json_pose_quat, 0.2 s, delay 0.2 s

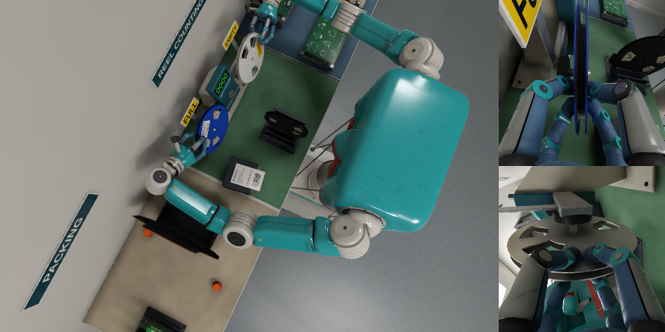R 540 -255 175, -8 97 -24, -90 -18 -40, 13, tips 0 -12 123, 12 0 122, 0 15 123, -15 0 123. L 563 177 205, -17 -87 -47, -47 -35 81, 13, tips 0 12 122, 14 0 122, 0 -14 122, -13 0 122. Base. Camera 310 336 1279, 6 -13 -99, -91 -41 0
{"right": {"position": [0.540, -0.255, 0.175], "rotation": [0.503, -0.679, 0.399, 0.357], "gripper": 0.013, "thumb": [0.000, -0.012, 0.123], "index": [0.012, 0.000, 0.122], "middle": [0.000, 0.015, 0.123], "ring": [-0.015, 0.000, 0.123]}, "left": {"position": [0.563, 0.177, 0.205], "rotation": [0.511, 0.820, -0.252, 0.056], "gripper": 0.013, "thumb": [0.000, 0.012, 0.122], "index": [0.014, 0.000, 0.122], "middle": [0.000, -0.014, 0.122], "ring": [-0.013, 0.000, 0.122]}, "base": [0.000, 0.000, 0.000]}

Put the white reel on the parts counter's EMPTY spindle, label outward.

{"right": {"position": [0.560, -0.256, 0.168], "rotation": [0.503, -0.679, 0.399, 0.356], "gripper": 0.000, "thumb": [-0.001, 0.005, 0.113], "index": [-0.008, -0.001, 0.109], "middle": [-0.004, -0.009, 0.109], "ring": [0.009, -0.001, 0.108]}, "left": {"position": [0.580, 0.176, 0.199], "rotation": [0.510, 0.820, -0.252, 0.056], "gripper": 0.000, "thumb": [0.000, -0.009, 0.108], "index": [-0.017, 0.000, 0.099], "middle": [0.001, 0.017, 0.099], "ring": [0.017, 0.000, 0.099]}}
